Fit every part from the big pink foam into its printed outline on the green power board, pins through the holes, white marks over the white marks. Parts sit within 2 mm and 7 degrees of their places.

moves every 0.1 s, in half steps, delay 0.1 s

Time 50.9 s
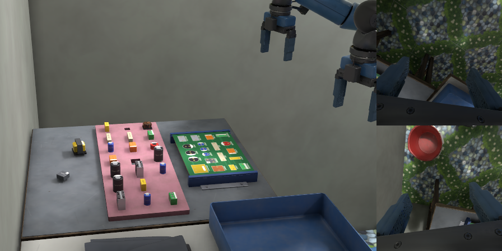C524 R575628673500600500558500419094e650593659 L606628559500600500558500419094e685580563

hold
B501500500
B503499500
B506498500
B509496499
B512495499
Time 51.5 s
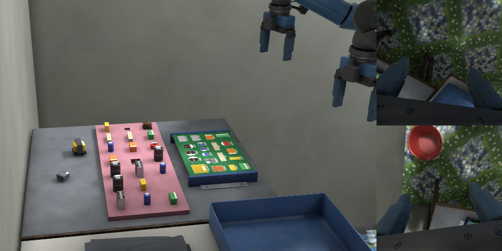C524 R573627673500600500558500419094e647593658 L605627558500600500558500419094e683580563

B515494499
B517493499
B520492499
B522491499
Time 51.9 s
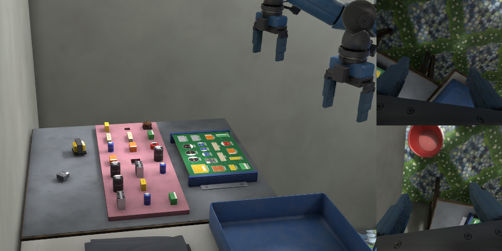C524 R566628671500600500558500419094e639593656 L597628557500600500558500419094e675580561

B524491499
B527490499
B529489499
B530488498
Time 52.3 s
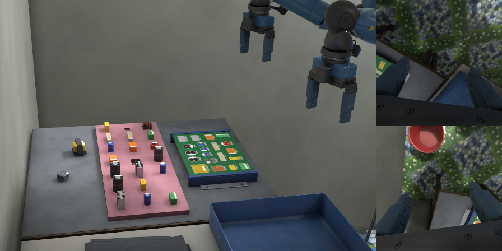C524 R555627669500600500558500418094e627593653 L585627554500600500558500418094e662580558

B532487498
B534486498
B535486499
B536486498
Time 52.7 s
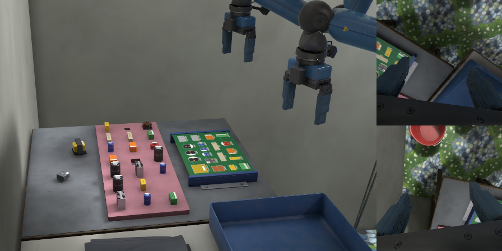C524 R539627666500600500557500418094e612593650 L569627551500600500557500418094e646580554

B536486498
B537486498
B537485498
B538485498
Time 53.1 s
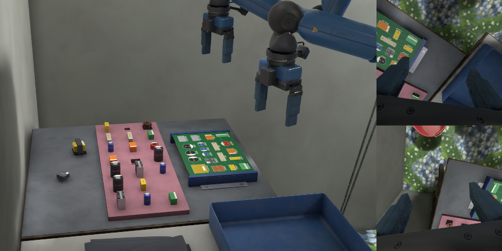C524 R523628663500600500557500418094e595593647 L552628548500600500557500418094e629580550

B538485498
B538485498
B536486498
B535486499
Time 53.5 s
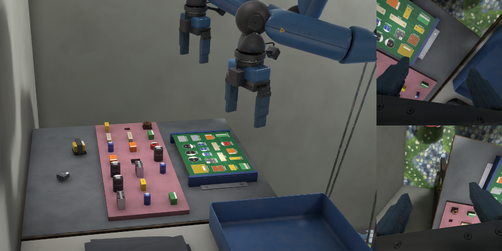C524 R505628660500600500556500417094e578593643 L534628545500600500556500417094e611580547

B535486499
B534487498
B532488498
B530488498
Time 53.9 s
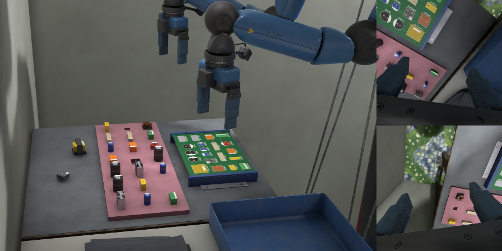C524 R488628656500600500556500417094e562593640 L516628541500600500556500417094e595580543

B528488499
B527489499
B525491499
B522492498
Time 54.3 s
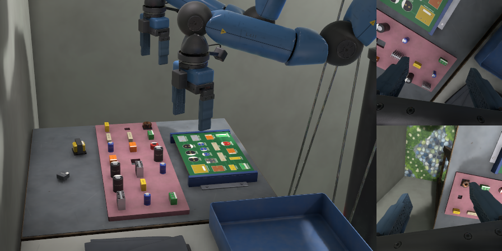C524 R477628654500600500556500417094e550593637 L504628539500600500556500417094e582580541

B519492499
B517493499
B514495499
B511496499
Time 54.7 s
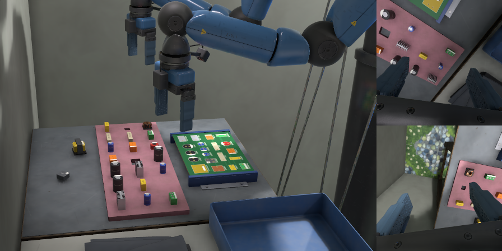C524 R468628653500600500555500417094e542593636 L495628538500600500555500417094e574580539

B509496500
B506497500
hold
hold
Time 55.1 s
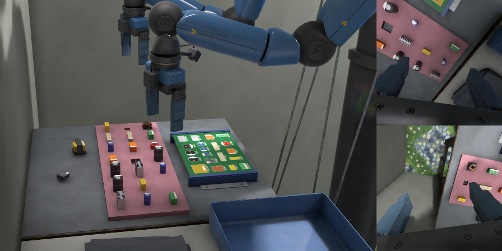C524 R464628652500600500555500417094e539593635 L491628537500600500555500417094e571580538

hold
hold
hold
hold
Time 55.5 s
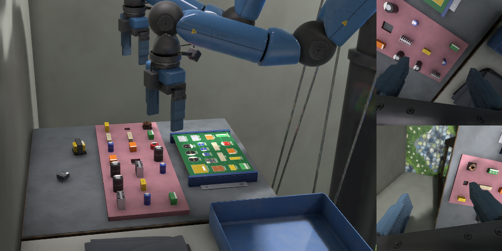C524 R465627652500600500555500417094e539593635 L492627537500600500555500417094e571580538

R498500498500500500460 L498500498
R496500490500498500460 L502498492
R493500476500496500460 L509494484498500502500
R484498453500494500460 L515488469494500504500
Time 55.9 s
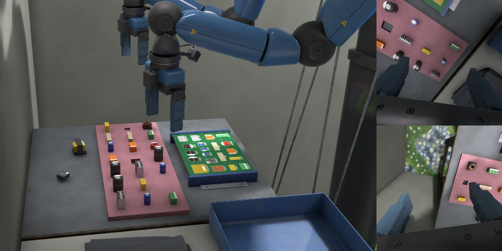C524 R464628651500600500556500417080e539593635 L492627536500600500555500417094e572580538

R475498429500490500467 L520484453492500506500
R466498405500486500500 L525480435490500508500
R460500388500484500500 L529476423490500510500
R457500382500482500500 L531474417488500510500
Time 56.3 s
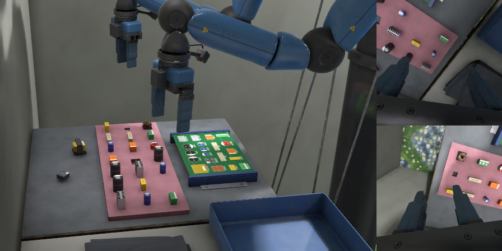C524 R458628633500600500563500422039e533591629 L497623524494600493555497417094e578585535

R457500380498482500500 L533472415486500509500
R457498378498482502500 L533468415486500511500
R455498380500484502500 L533466415488500512500
R457498380500484500500 L533466415488500510500
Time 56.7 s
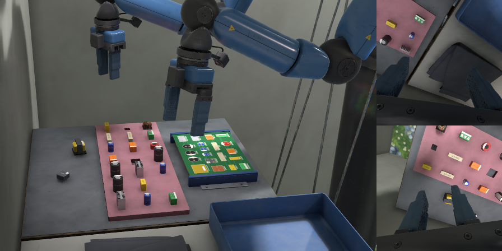C524 R448628607500600501573500432039e523586620 L504617505486598484555494417094e586588530

R455500378498482500500 L533466415486500509500
R455500378498482500500 L533466417486500509500
R455498380498482502500 L533464417486498509500
R456496384498482502500 L533462417486498511500
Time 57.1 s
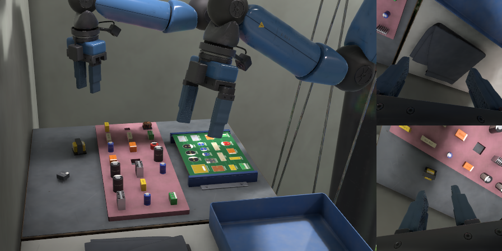C524 R438628580501600501582500442039e511576607 L512609487479594474556490418094e592590526

R460494390498484500500 L535460417486500511500
R466482409500488502500 L535460417488500510500
R473472431500490502500 L535460417488500510500
R482472457 L535456419486500511500
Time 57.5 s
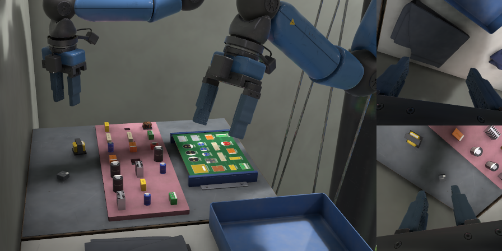C524 R430626557500600501587500452039e500559594 L519600468471589465557487419094e595590522

R491478478498496500500 L537456421486500511500
R496488492 L537456421486500509500
L535454421486500509500
L535454423488500512500
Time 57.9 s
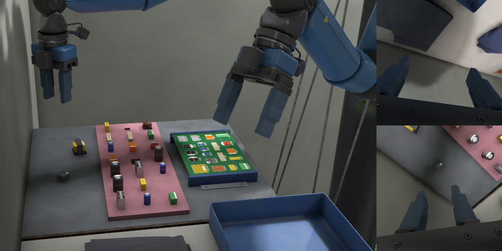C524 R429622553500600500589500454039e498555592 L527591450464582456558483420094e598590516

L535456425488498512500
L531462435488498508500
L524470449492500506500
L517478467494500504500
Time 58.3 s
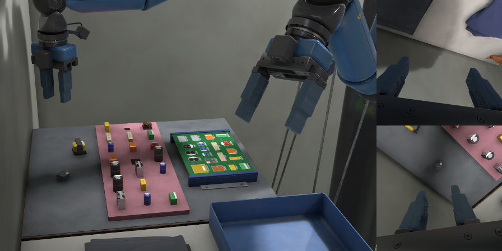C524 R429622553500600500589500454039e498555592 L534582435458575449560480422094e599589510

L511486480496500504500
L504494492498500502500
hold
hold
